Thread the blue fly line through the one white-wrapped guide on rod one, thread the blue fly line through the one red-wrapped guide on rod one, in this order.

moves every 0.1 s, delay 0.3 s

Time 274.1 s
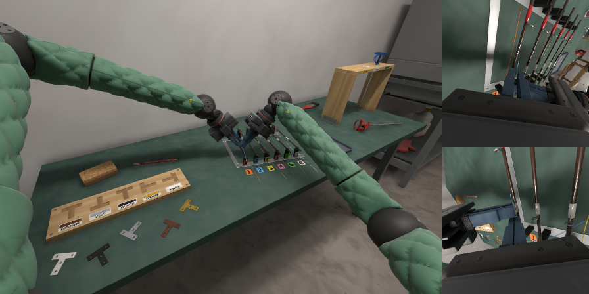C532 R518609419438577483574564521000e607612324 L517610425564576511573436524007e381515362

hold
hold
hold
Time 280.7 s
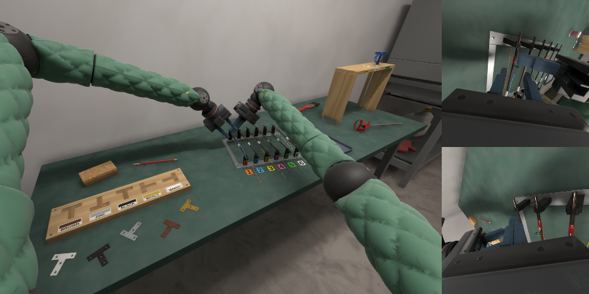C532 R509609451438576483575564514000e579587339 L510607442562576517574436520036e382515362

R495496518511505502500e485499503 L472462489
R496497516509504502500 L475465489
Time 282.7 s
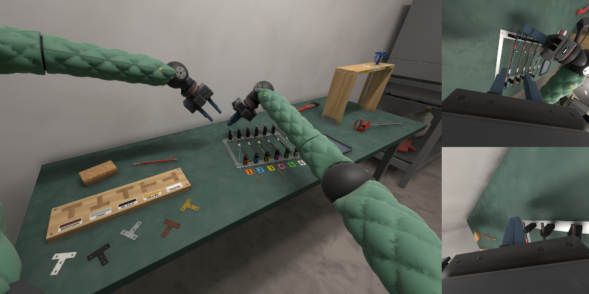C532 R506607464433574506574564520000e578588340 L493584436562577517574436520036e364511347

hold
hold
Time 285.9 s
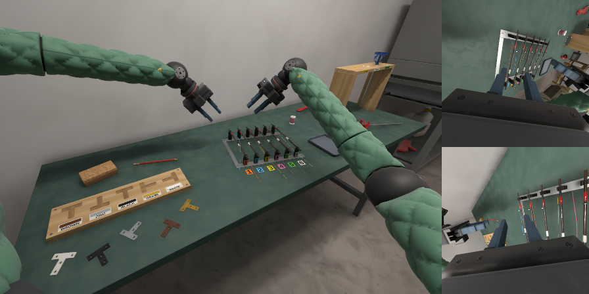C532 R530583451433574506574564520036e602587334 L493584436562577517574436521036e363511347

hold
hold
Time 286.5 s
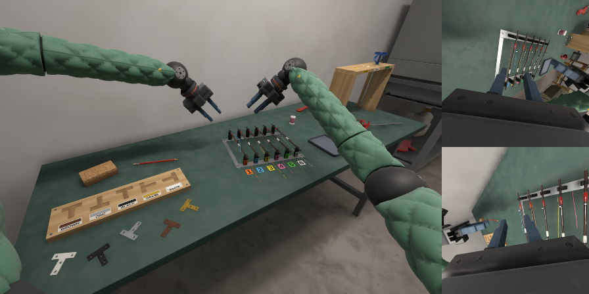C532 R530583451433574506574564520036e602587334 L493584436562577517574436521036e363511347

hold
hold
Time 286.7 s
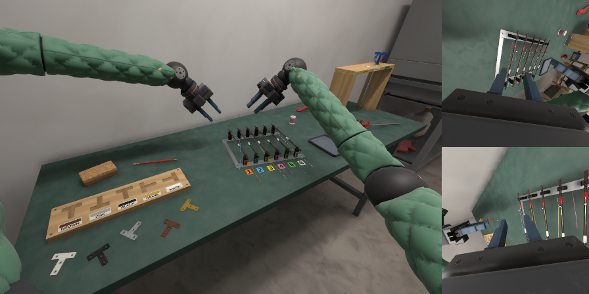C532 R530583451433574506574564520036e602587334 L493584436562577517574436521036e363511347

done
